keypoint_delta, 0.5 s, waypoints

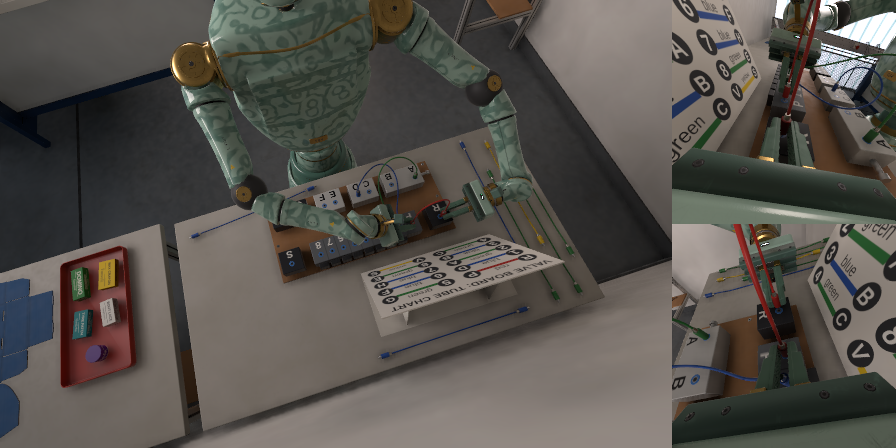R 156 904 310, 77 59 24, 29 1 -96, 12. L 266 911 344, -93 26 -27, -29 0 96, 12. Base. Camera 1801, -7 94 33, 100 7 0

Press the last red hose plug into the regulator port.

R500510499501503489494502512 L500504499504503490497503512 B500500500
